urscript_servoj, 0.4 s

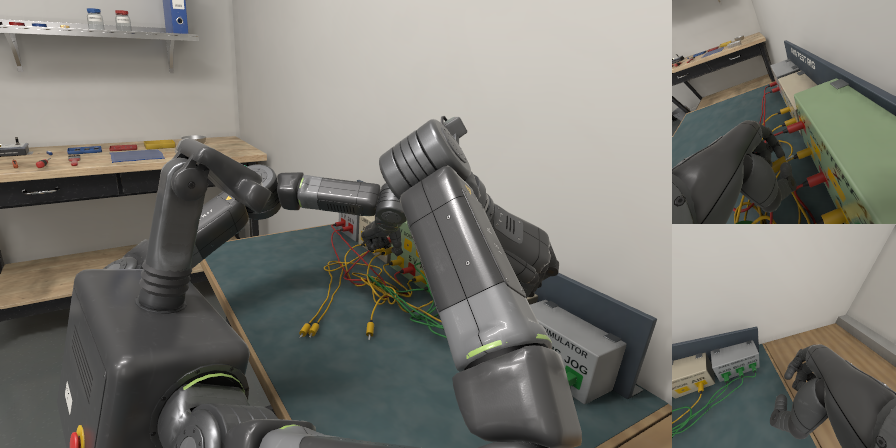R joints 163 63 -91 114 90 -111 107, 441 -313 272, 39 27 -88, 57 -82 0, 13, tips 17 27 106, 18 67 108, 6 44 75, -10 40 67, -21 39 60. L joints 131 10 -108 67 78 -101 138, 683 124 81, 36 -5 -93, -14 -99 0, 1, tips 20 -37 106, 18 -61 108, 6 -45 62, -10 -43 56, -22 -42 51. Torso joints 117. Base. Camera -39 -573 531, 57 74 -35, 79 -61 2
servoj([2.8524, 1.1026, -1.5843, 1.9830, 1.5729, -1.9365, 1.8730]) # right
rq_move(220) # right
set_thumb([0.017, 0.027, 0.106]) # right
set_index([0.018, 0.067, 0.108]) # right
set_middle([0.006, 0.044, 0.075]) # right
set_ring([-0.010, 0.040, 0.067]) # right
set_little([-0.021, 0.039, 0.060]) # right
servoj([2.2872, 0.1826, -1.8784, 1.1770, 1.3530, -1.7713, 2.4163]) # left
rq_move(252) # left
set_thumb([0.020, -0.037, 0.106]) # left
set_index([0.018, -0.061, 0.108]) # left
set_middle([0.006, -0.045, 0.062]) # left
set_ring([-0.010, -0.043, 0.056]) # left
set_little([-0.022, -0.042, 0.051]) # left
set_torso([0.117])
set_base([0.000, 0.000, 0.0000])

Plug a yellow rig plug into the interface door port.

servoj([2.8515, 1.1031, -1.5847, 1.9826, 1.5725, -1.9359, 1.8724]) # right
rq_move(219) # right
set_index([0.017, 0.067, 0.108]) # right
set_middle([0.006, 0.044, 0.074]) # right
set_ring([-0.010, 0.040, 0.066]) # right
servoj([2.2843, 0.1735, -1.8792, 1.1577, 1.3501, -1.7670, 2.4072]) # left
rq_move(255) # left
set_thumb([0.020, -0.043, 0.103]) # left
set_index([0.018, -0.056, 0.106]) # left
set_ring([-0.011, -0.043, 0.055]) # left
set_little([-0.021, -0.041, 0.051]) # left
set_base([0.000, 0.000, 0.0001])
